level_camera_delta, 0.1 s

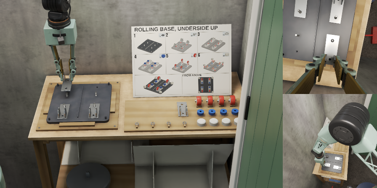R -341 1052 1631, 0 100 -1, -100 0 -2, 28. Base. Camera 1145, -1 58 81, 100 2 0

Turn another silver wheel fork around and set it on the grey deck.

R500508500501500501490 B500500500
